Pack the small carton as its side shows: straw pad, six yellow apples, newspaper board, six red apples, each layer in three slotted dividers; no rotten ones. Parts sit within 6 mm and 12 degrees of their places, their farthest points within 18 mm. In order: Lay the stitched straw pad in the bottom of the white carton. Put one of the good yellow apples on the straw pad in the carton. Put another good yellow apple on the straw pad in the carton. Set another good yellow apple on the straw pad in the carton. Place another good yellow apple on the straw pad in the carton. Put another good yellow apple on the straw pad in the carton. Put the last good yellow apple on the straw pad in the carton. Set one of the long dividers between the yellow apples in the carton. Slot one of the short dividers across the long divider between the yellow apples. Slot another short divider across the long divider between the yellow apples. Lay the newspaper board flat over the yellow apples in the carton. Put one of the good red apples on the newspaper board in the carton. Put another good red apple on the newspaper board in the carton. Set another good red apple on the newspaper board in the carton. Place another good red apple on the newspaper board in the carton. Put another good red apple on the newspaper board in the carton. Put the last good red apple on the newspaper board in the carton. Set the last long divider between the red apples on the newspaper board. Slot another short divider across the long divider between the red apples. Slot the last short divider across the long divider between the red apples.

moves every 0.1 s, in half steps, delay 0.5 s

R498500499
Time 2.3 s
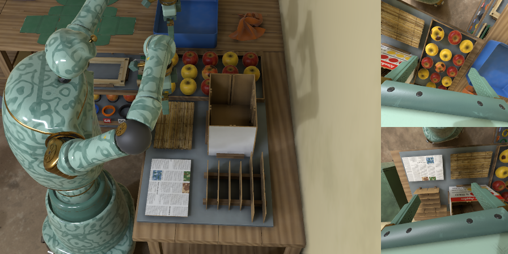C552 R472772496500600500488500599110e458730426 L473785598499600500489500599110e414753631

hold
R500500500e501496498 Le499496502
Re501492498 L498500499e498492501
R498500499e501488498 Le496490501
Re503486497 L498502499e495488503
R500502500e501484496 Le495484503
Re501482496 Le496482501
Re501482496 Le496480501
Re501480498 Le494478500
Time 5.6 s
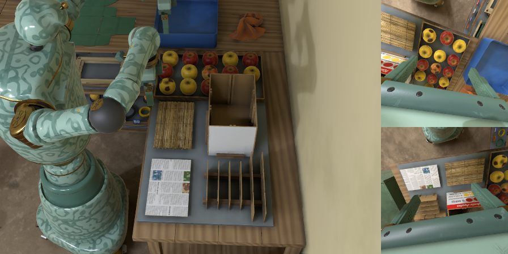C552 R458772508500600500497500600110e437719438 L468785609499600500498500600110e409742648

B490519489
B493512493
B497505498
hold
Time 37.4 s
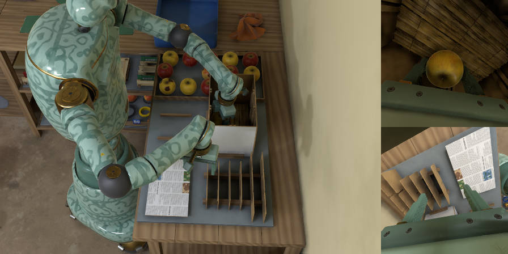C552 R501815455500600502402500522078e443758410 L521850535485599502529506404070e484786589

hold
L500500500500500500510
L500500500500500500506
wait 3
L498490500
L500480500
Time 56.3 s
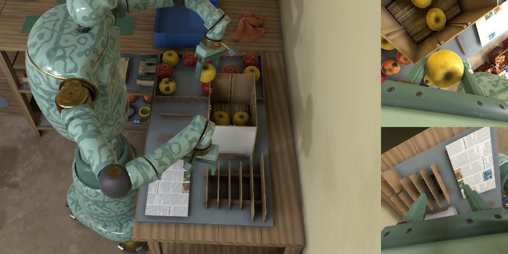C552 R501815455500600501402500522078e444758410 L509798545482597482429474435070e488761614

L520524460498498498500
L510514479
hold
hold
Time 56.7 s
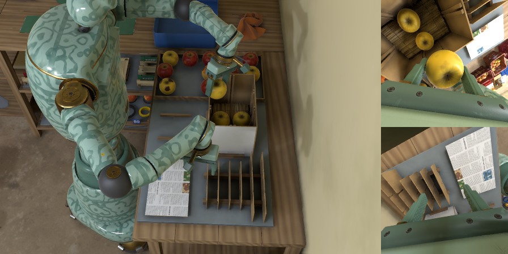C552 R501815455500600501402500522078e444758410 L518801524481596481430473434070e489762591

L500500502
hold
L500504500
L502512500
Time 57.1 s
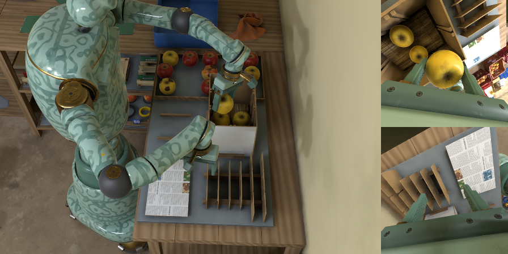C552 R501815455500600502402500522078e444758410 L522805516482596481431474433070e488763583

L504528502
L505546507500500498500
L504566504
L500582498
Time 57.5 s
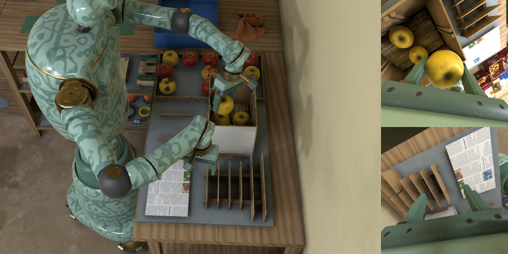C552 R501815455500600502402500522078e443758410 L522806516482596481430474433070e488763583

L495592493e491546493
L491596491e487546491
L491586489498500498500
L493574491
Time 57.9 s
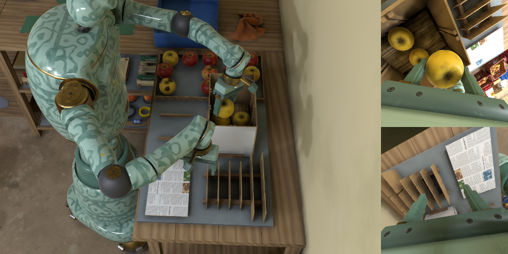C552 R501815455500600502402500522078e443758410 L523814517483597481430474433070e487770583

L495560493
L495546493
L494534495
L496526498
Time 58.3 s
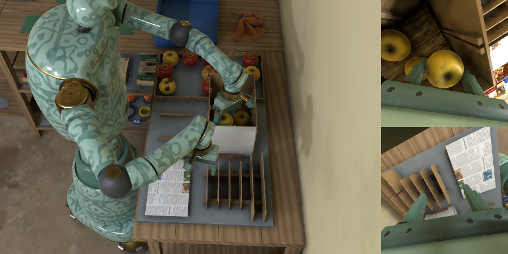C552 R501815455500600502402500522078e443758410 L522835515483597481430474433070e484780580

L498514500
hold
hold
hold
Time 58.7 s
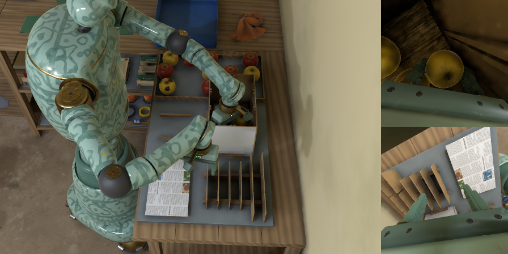C552 R501815455500600502402500522078e443758410 L521848514483597480430474433070e481785577

hold
hold
hold
L500498500
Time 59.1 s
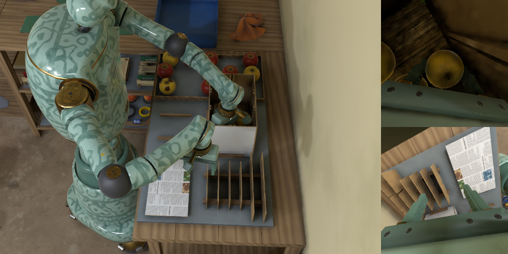C552 R501815455500600502402500522078e443758410 L520850513483597480430474433070e481786576

hold
hold
hold
L498500500500500500506
hold
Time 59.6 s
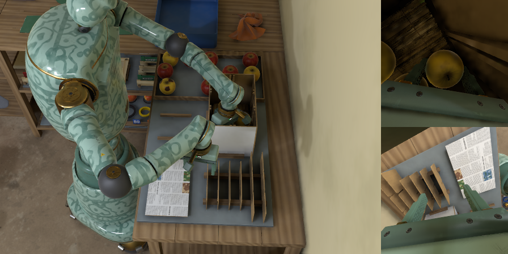C552 R501815455500600502402500522078e443758410 L520850513483597480430474433070e481786576

hold
L500498502
L500494502
L502484504
L505472507
